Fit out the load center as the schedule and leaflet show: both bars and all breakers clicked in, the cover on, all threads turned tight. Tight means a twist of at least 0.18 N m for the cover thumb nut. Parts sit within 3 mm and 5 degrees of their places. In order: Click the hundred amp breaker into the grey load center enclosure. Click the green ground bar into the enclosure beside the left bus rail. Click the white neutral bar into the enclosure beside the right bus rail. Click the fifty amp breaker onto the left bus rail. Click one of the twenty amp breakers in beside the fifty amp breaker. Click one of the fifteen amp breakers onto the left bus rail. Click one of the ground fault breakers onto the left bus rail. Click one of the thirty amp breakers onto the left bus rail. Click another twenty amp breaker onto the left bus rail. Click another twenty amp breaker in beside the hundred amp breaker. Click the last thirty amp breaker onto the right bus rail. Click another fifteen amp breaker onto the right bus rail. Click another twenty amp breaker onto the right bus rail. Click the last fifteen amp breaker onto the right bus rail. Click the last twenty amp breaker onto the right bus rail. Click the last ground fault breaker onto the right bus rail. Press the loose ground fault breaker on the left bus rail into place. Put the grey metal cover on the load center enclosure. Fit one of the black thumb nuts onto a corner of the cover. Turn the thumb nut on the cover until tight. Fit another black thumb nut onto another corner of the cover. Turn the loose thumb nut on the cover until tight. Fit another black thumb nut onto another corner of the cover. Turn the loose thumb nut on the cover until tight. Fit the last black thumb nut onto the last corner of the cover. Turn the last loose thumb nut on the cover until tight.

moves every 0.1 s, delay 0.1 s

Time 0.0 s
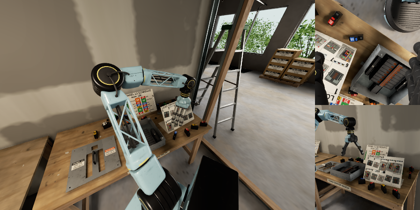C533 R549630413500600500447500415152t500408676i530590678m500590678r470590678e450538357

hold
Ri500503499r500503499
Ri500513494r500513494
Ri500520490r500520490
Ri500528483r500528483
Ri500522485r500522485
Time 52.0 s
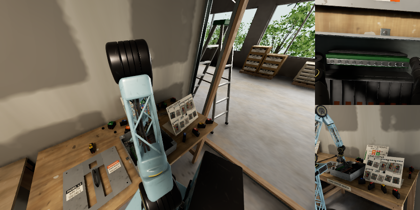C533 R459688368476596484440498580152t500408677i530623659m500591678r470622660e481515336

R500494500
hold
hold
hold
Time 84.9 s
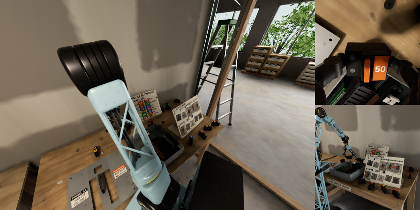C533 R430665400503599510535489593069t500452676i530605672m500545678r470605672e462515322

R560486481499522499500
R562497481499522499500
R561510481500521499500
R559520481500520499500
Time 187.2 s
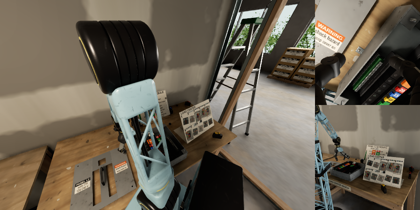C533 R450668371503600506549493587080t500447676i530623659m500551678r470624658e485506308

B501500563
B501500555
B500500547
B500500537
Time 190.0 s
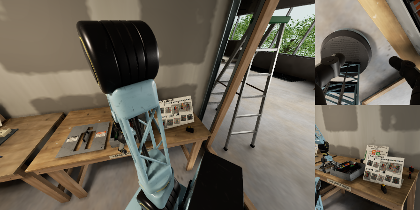C533 R450667371503600506549493587080t500447676i530623659m500551678r470624658e482506309

B463501502
B471501502
B479501502
B488501502
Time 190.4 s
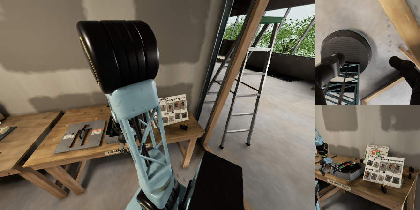C533 R450667371503600506549493587080t500447676i530623659m500551678r470624658e483506308

B497501499
B505500491
B511500480
R500500501 B517500468
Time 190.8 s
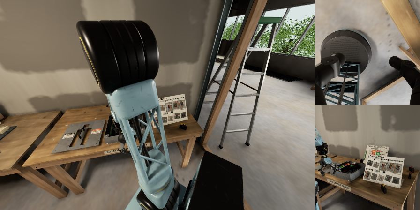C533 R450667371503600506549493587080t500447676i530623659m500551678r470624658e485506307

B524500457
R500500501 B529499446
B534498437
R501500501499501500500 B538498431
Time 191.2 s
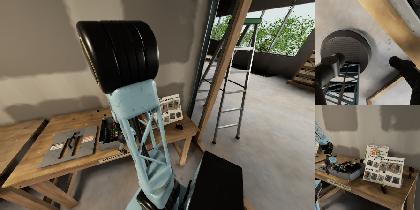C533 R450667372503600506549493587080t500447676i530623659m500551678r470624658e485506306

B542497427
R500501501 B544497421
B546496419
B546496418
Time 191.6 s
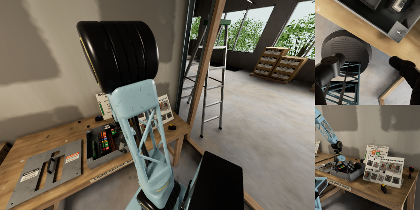C533 R451668372503600505550494586080t500447676i530623659m500551678r470624658e485506305

B546496419
B545496422
B543497427
B540497433
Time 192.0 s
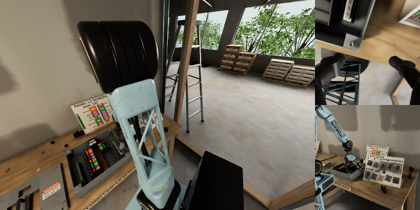C533 R451668372503600505550494586080t500447676i530623659m500551678r470624658e485506306

B536497438
B532498446
B527498457
R500499499 B521499466
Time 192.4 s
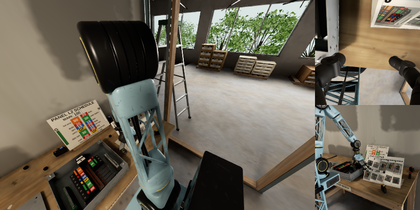C533 R451668372503600505550494586080t500447676i530623659m500551678r470624658e485506306

B514499476
R500500499 B508499487
R499500498501499500500
R499500499
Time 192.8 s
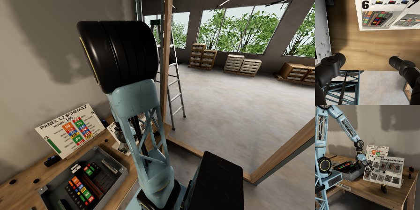C533 R450668372503600505550494586080t500447676i530623659m500551678r470624658e484506307

hold
hold
hold
hold
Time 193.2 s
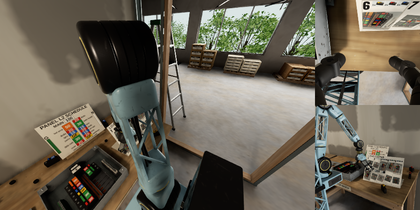C533 R450668371503600506549493587080t500447676i530623659m500551678r470624658e484506307

R499483499500502500500t500498500i500502498m500502500r500501499 B500500500
R497465500500505500500t500497500m500503500
R492448501500509499500
R487442504499512498500r500502498
